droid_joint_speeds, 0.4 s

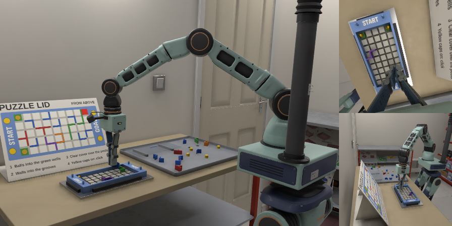R joints -38 52 5 72 -5 57 -46, 499 397 67, 1 -1 -100, 100 -1 1, 3. Torso joints 423. Base. Camera -516 1041 459, 73 -67 -17, -67 -74 3

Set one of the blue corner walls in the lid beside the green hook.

[0.00, 0.04, 0.00, 0.00, 0.00, -0.04, 0.00, 1.00, 0.000, 0.000, 0.000, 0.000]
